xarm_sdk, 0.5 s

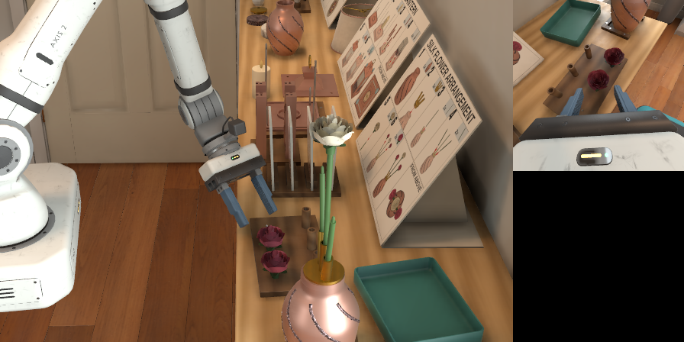R 497 20 835, 38 -61 -70, -85 -53 0, 58. Base. Camera 327 -1159 1613, 12 86 -50, 99 -14 0
arm.set_servo_cartesian([496.6, 19.6, 834.5, 179.8, -45.8, -58.0])
arm.set_gripper_position(446)
base.move(0.0, 0.0, 0.0)

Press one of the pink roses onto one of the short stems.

arm.set_servo_cartesian([511.2, -6.2, 814.6, 179.8, -45.7, -57.9])
base.move(-0.1, 0.0, 0.0)
